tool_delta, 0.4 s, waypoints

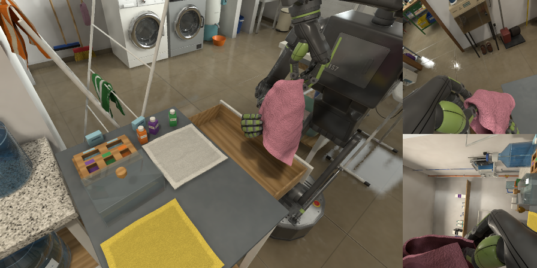R 199 414 499, 1 -68 -73, -100 0 -1, 0, tips 15 38 124, 22 50 126, 5 48 126, -12 46 122, -28 49 109. L 252 282 493, -20 98 2, -80 -17 58, 0, tips 22 -52 118, 21 -68 125, 5 -43 123, -13 -50 121, -28 -52 109. Base. Camera 1495, 4 70 72, 100 -6 0

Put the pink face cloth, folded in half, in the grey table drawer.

R500500500502497500500t505538479i496478489m500489494l500500500 L502496501500499503500t497485491i499514495m501505497r500499500l500500500 B500500500
